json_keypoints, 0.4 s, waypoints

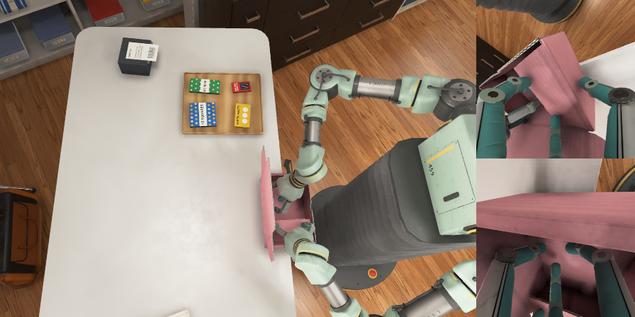R 506 -37 885, 32 21 -93, -83 53 -17, 36, tips 0 -26 147, 22 14 146, -22 13 147. L 476 85 935, 0 -41 -91, 0 91 -41, 85, tips 0 50 147, 44 -26 147, -44 -26 146. Base. Camera 746 258 2100, -9 -35 -93, -100 5 8
{"right": {"points": [467.7, -62.0, 995.8, 528.8, -52.0, 889.2, 482.4, -22.6, 880.0], "thumb": [0.0, -25.9, 146.5], "index": [22.3, 13.6, 146.3], "middle": [-22.1, 12.8, 146.5]}, "left": {"points": [476.0, 134.6, 1044.4, 476.1, 133.1, 913.4, 475.9, 37.2, 956.8], "thumb": [0.0, 50.1, 146.5], "index": [43.9, -26.2, 146.8], "middle": [-43.8, -25.6, 146.5]}, "base": [0.0, 0.0, 0.000]}

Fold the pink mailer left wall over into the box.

{"right": {"points": [466.1, -62.1, 985.4, 534.1, -56.6, 880.1, 473.1, -17.8, 868.2], "thumb": [0.0, -26.0, 146.5], "index": [43.8, 27.8, 151.4], "middle": [-21.6, 12.6, 146.0]}, "left": {"points": [476.3, 131.4, 1035.3, 476.2, 132.8, 904.6, 476.0, 37.2, 944.7], "thumb": [0.0, 50.3, 146.5], "index": [43.5, -25.5, 147.1], "middle": [-43.3, -25.0, 146.5]}, "base": [0.0, 0.1, 0.000]}
